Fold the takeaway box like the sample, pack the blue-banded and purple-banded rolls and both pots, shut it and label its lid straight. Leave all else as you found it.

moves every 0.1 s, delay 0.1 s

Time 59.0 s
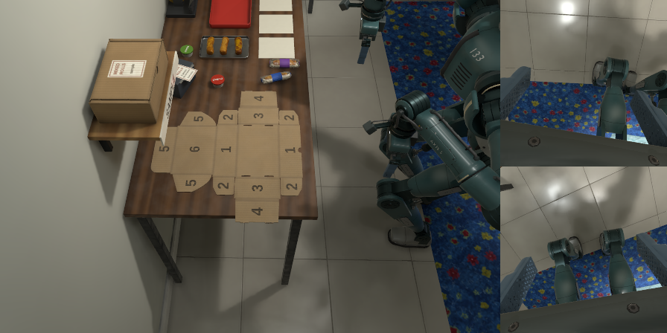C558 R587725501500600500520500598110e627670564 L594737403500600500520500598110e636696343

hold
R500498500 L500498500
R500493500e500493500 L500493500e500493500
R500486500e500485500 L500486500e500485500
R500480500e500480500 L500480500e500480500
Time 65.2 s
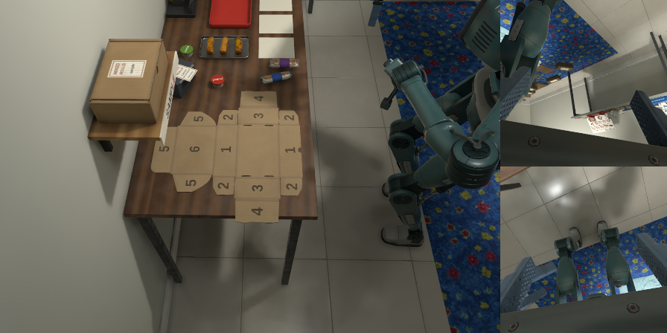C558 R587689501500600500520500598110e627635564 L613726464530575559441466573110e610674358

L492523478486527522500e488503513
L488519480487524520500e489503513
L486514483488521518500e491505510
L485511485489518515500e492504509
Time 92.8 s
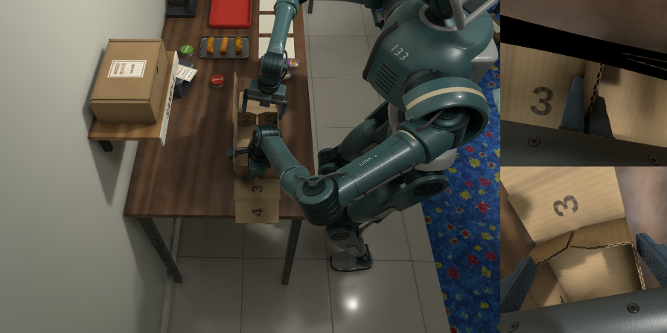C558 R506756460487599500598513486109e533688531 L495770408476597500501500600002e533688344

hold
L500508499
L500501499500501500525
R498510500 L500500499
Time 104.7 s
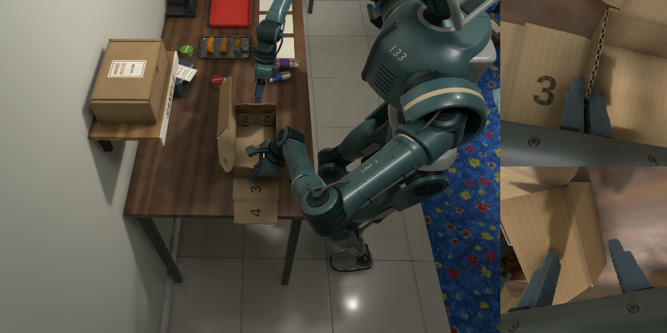C558 R503745465485592464502537593058e543673549 L497767408451587502502499600003e536690339

R497514485
R497514483500500500494
R497515487502500500500
R497516492504500500495e488502484
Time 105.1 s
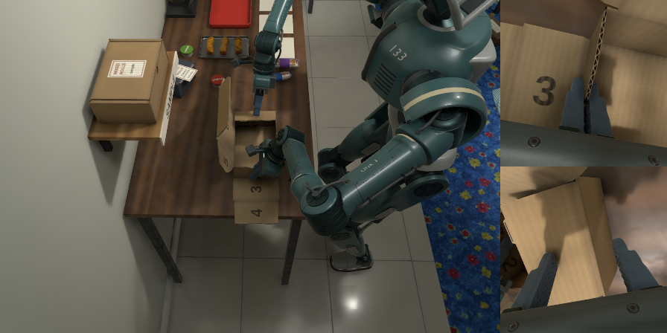C558 R502751459485592463502538593059e539676544 L497767407451587501501500600003e536690340

R497516497506500500500
R496515500507500500495
R498516502509501499500
R498515502511501500496
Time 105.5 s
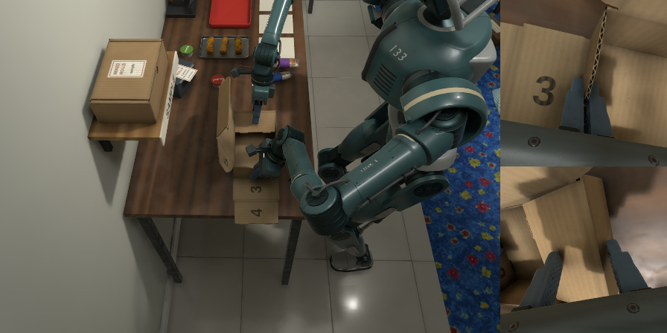C558 R501757457486594470501530595049e535677537 L497767407451587500501500600003e536690340

R498516502513500500500
R499517502514500500500
R500518501514500501500
R500518501513500502500
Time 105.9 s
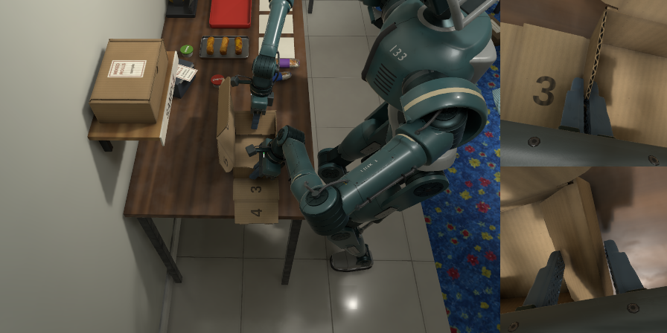C558 R500764458485598488502512599045e530678528 L497767407451587500501500600003e536690340

R500514501508500502500
R500508502503500501485
R500504505
R500501507500500500472
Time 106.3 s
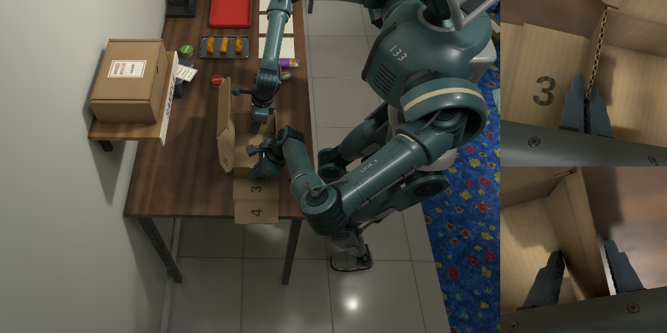C558 R500769458483599500502500600044e527680522 L497767407451587500501500600003e536690340

R500499508
R500499508501500500490
R500500506501500500490
R499499505501501500487
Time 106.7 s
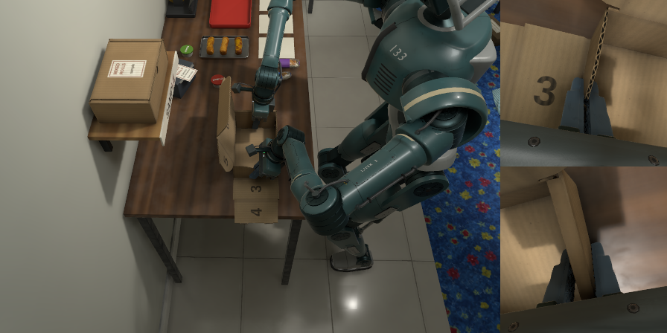C558 R500769461483599499501501600019e528679524 L497767408451587501501500600003e536690340

R499499505
hold
R499499501500500500500
hold
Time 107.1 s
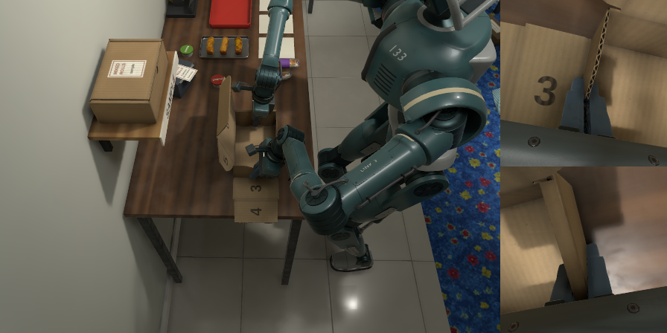C558 R500769462483599501502500600009e528679525 L497767408451587501501500600003e536690340

hold
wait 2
R497500501500501507500 L500502498500501499509
R496500501500501514500
R495500501500500517500
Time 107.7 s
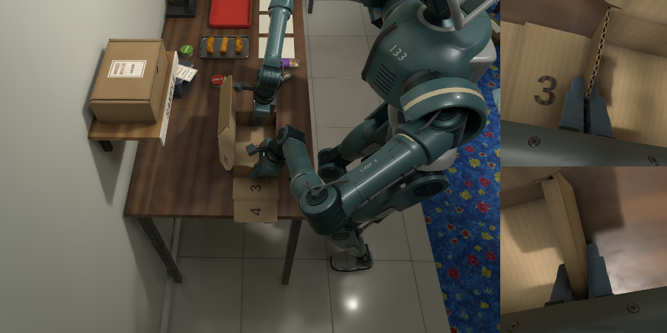C558 R500769462477597501501499600009e528679525 L498767408451587501502500600004e536690340

R494502500500501518500 L499503498500500500509
R494503500500501518500
R495504500500500517500
R496507500500500514500 L499502499
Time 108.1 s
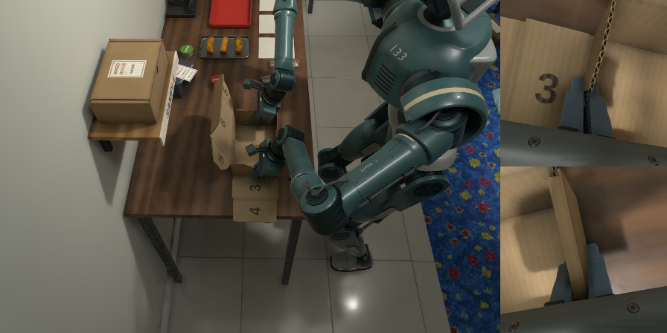C558 R498768462456590501502500600009e529681526 L498767408451587500502500600004e536690340

R498510500500500510500
R499515500
R500518500
R500518500
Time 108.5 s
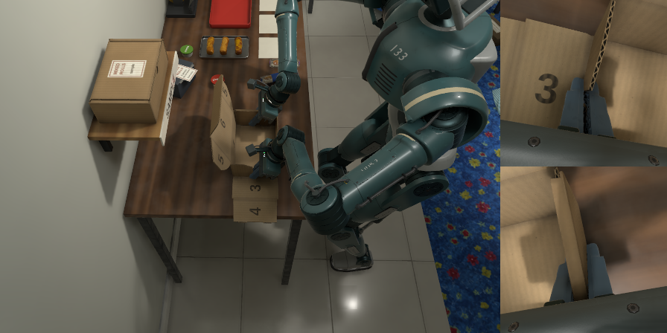C558 R497768462449586501502500600009e529683525 L498768408451587500502500600004e536690340

hold
hold
R502514501 L499501500501500500521
R502507501
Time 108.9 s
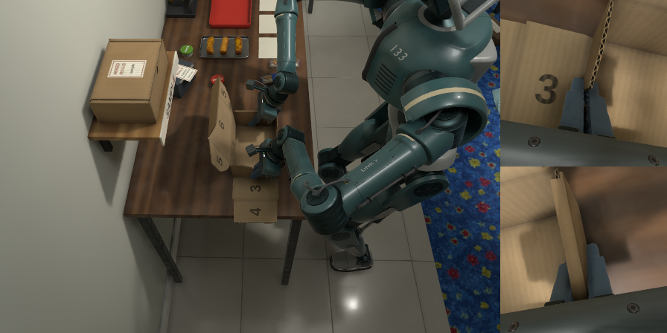C558 R497769462450587501502500600009e529683525 L498768408451587500502500600003e536690340

R502500501 L500498499
R501498500 L507481500
L514465498501501500500
L514458485504501496500
